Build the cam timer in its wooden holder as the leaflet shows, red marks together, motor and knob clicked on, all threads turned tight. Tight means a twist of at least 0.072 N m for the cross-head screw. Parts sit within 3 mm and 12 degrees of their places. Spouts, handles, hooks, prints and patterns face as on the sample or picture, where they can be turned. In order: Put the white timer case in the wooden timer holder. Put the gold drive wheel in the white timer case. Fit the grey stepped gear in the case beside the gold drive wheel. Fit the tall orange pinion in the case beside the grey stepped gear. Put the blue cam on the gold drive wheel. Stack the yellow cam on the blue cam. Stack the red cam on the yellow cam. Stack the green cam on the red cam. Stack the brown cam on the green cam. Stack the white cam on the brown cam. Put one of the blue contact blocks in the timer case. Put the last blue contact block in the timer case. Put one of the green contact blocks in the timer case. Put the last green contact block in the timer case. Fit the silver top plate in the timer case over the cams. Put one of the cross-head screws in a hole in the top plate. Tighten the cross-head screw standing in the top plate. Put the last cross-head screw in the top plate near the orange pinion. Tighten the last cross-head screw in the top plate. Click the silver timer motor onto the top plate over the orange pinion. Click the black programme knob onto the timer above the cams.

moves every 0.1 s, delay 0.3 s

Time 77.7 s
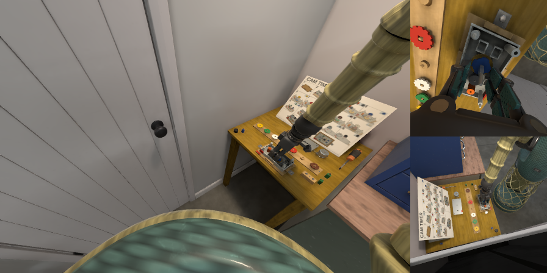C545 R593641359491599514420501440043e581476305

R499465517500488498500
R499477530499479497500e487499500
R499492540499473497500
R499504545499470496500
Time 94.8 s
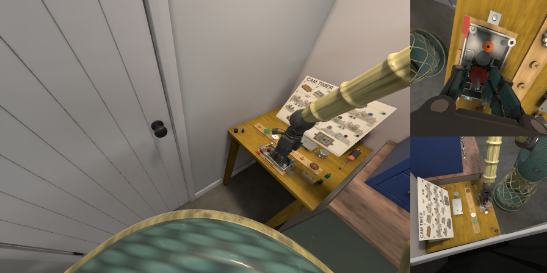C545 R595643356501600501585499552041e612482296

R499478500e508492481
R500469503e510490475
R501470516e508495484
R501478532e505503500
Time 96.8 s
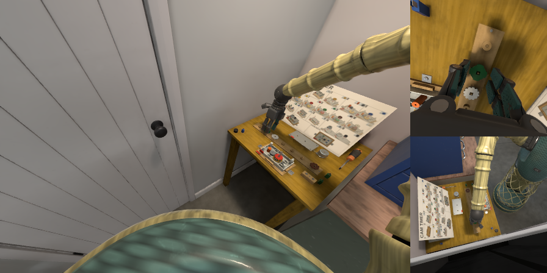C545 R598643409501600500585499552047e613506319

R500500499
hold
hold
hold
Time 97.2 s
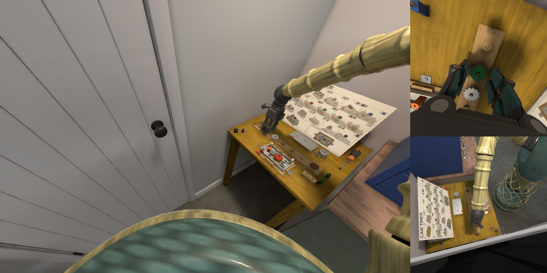C545 R598643408501600500585499552047e613506319

hold
hold
hold
R499499501
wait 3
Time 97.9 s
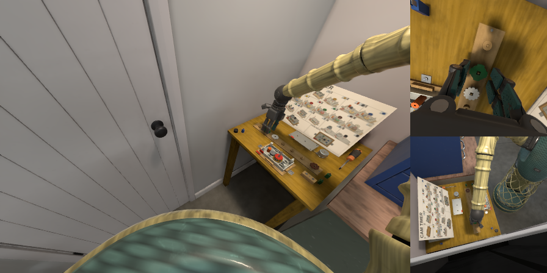C545 R598643409501600500585499552047e613506319

R500503500
R500506500
R499507500
R499506500
hold
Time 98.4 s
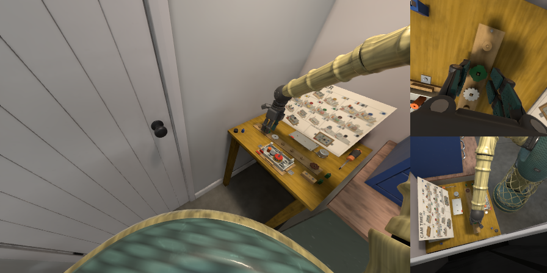C545 R598645409501600500585499552047e613507319

hold
R500499500500500500484
hold
hold
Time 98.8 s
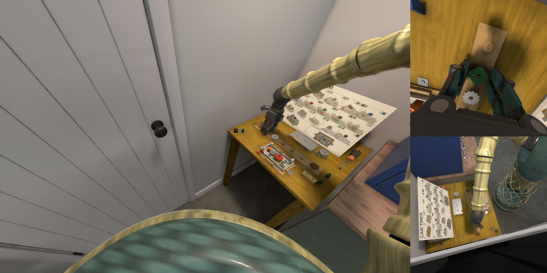C545 R598646409501600500585499552047e613508320

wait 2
R500495500500500500494
R500489499
R499481492
R498476483
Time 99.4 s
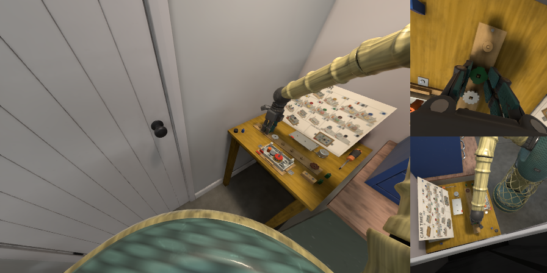C545 R598646409501600500585499552036e613507320

R498475470
R497478459
R497482453
R497485451e507474466
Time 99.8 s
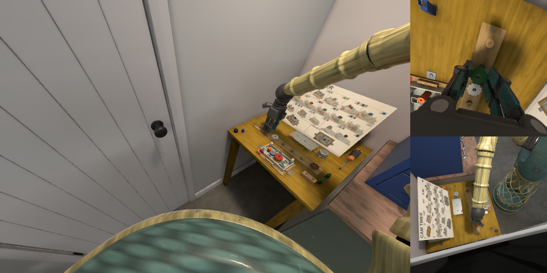C545 R598637404501600501585499552036e614499312

R497489451
R497491452
R498492453
R498493456
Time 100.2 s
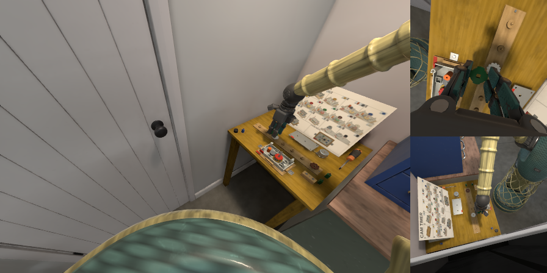C545 R597629381501600501585499552036e615486298

R498496460
R499500467
R499505479e503496492
R499508490
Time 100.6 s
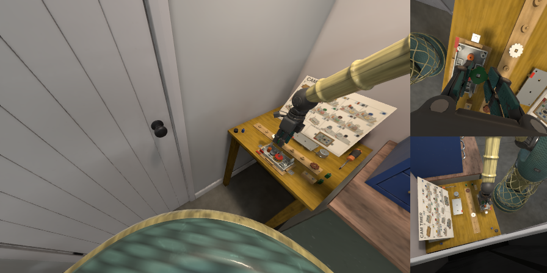C545 R596627364501600501585499552036e615478286

hold
R499502500
hold
hold
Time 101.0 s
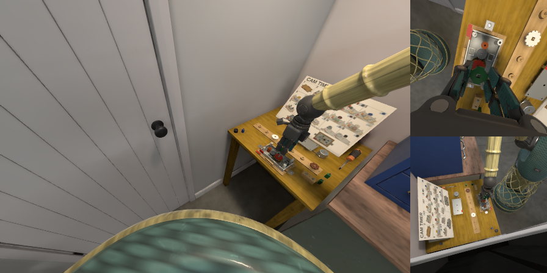C545 R596629356501600500585499552036e615477284

R500500500
hold
R499499500
hold
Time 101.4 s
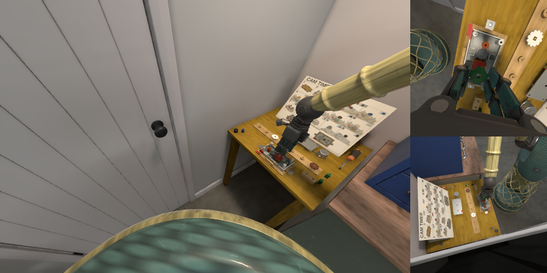C545 R596629356501600500585499552036e615477284

hold
hold
hold
hold
R501500499
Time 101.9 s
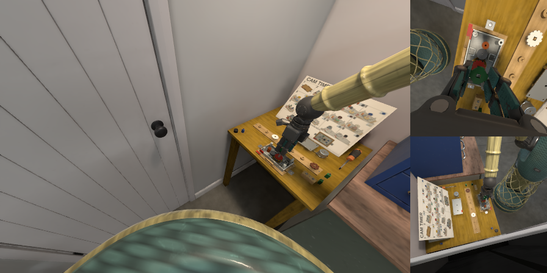C545 R595629356501600500585499552036e615477284

hold
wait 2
R499506500
R499512500500501499500
R500517500
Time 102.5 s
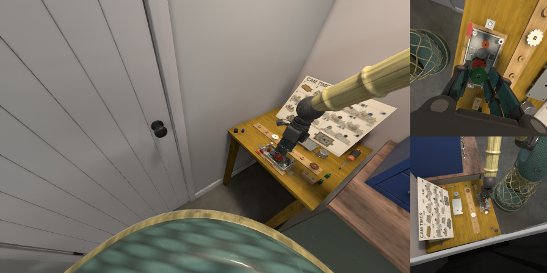C545 R596629356501600500585499552036e615477284

R500519500
R500517500
R500513499
R500510499
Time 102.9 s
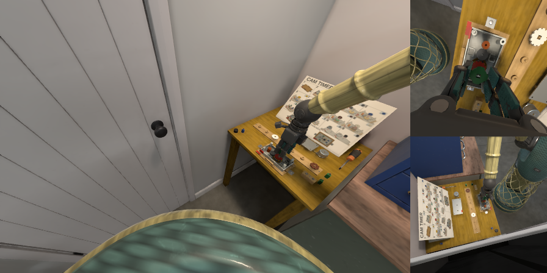C545 R596636356502600500586499551036e613479290

R501508499
R501505499499500500500
hold
hold
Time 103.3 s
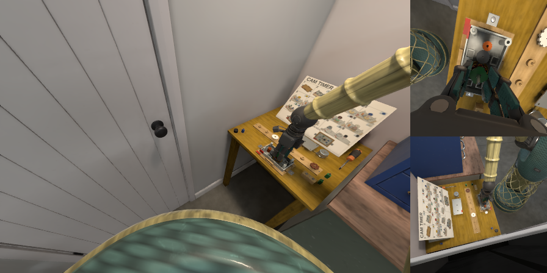C545 R596641356501600500586499552036e612481294

hold
R501500499500500500510
R501500499500500500506
hold
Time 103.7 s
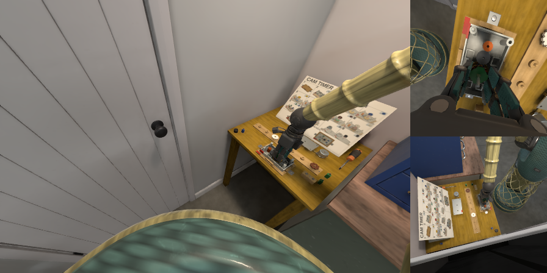C545 R596641356501600500586499552036e613482294

hold
R498496501
R499491501
R500481500
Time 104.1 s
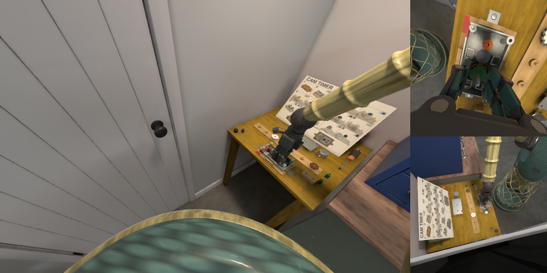C545 R596641356501600500586499552042e613482294

R500469499
R506467498500507500500
R516474495500518500500e501487476
R525486493500527500500e498490483
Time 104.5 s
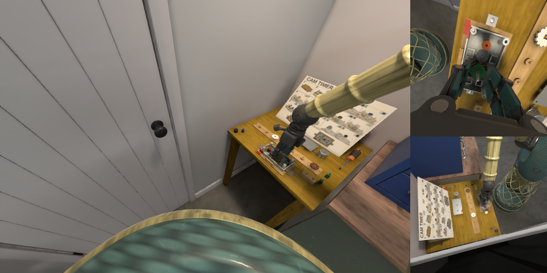C545 R596631356501600500586499551042e614478288

R528496493500530500500e495493492
R529502492500531500500e494496498
R529504492500531499500e494497501
R529506492500531499505e494498503
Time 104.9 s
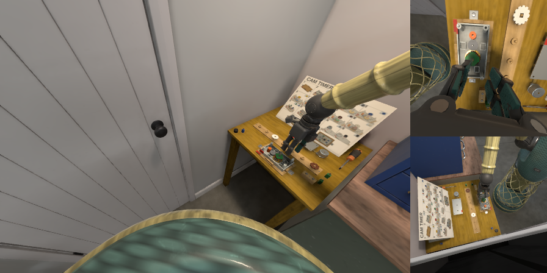C545 R605626353501600500598499519042e613473280

R529507492500531500500e494500506
R528509492500531500500e495501507
R528509492500531500500
R528511492500531499500
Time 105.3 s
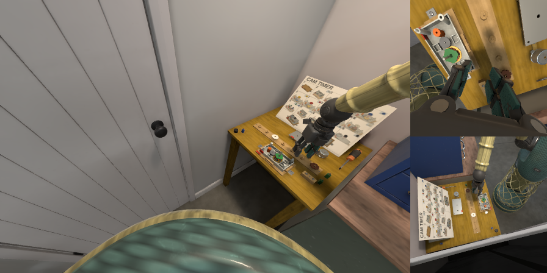C545 R619629349500600500594500466047e611473281

R528513492500531499500
R526516493500529500500
R523520494500525500500
R516521496500517499500
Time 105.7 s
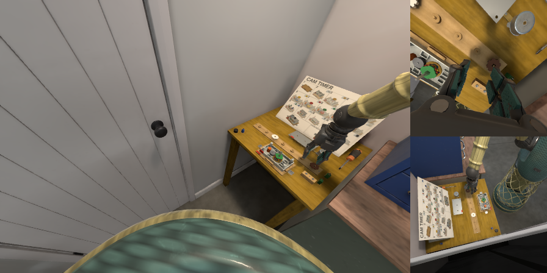C545 R630634346501600500573500431047e610475285

R507517498500508499500
R501510499
hold
hold
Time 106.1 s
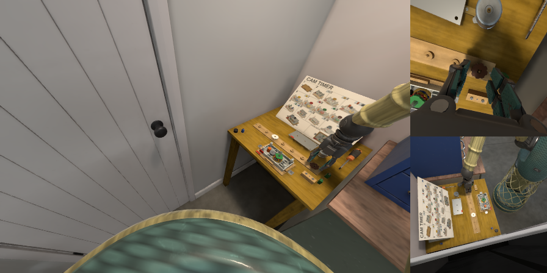C545 R637642344500600500552500415047e612479291

R499500500
hold
R499500500
hold
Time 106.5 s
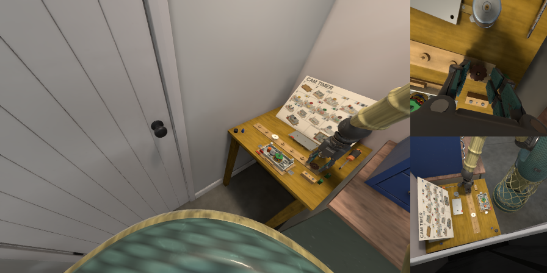C545 R637643344501600500552500415047e612480292

hold
R499502500
R499505500
R500507499
R501506499
R500503499
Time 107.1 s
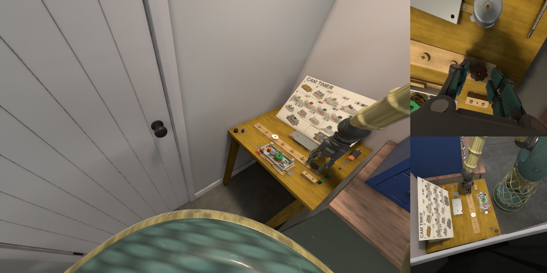C545 R637644344501600500552500415047e613481293

hold
hold
R500500500500500500485
R500500500
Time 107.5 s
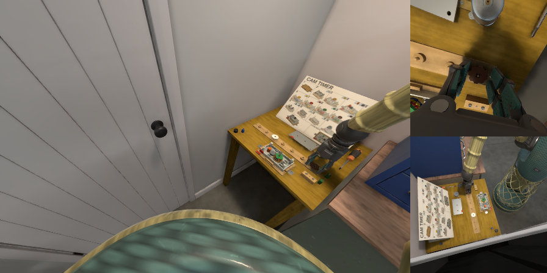C545 R637646344501600500552500415047e613482294

hold
hold
R499499500
R500494500500500500494
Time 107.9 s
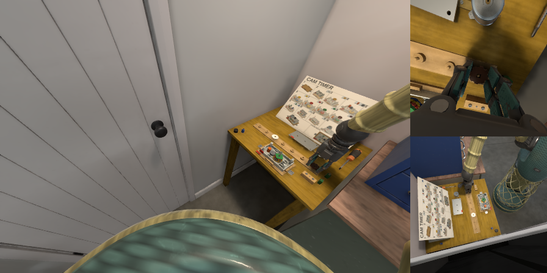C545 R637646344500600500552500415036e613482294

R499488500
R493480502
R484473504
R471472508e476482490
R459476511e471483495
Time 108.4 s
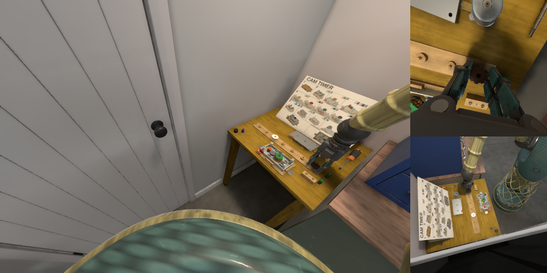C545 R636641344500600500552500415035e611479291

R453482512
R452486513
R453488513
R456490513
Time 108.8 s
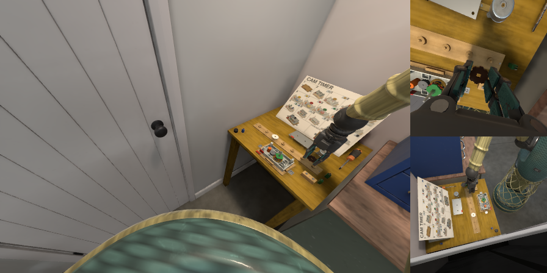C545 R621631349501600500552499415035e598471289

R460495511
R466500509
R478504506
R490507503
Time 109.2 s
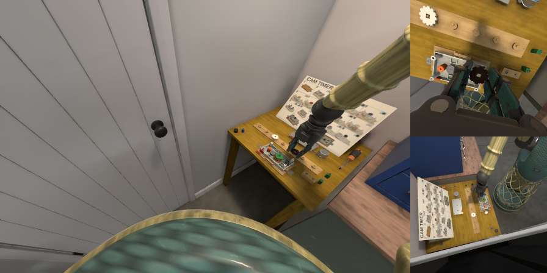C545 R602627354501600500552499415035e584468292

R497506501
hold
hold
hold
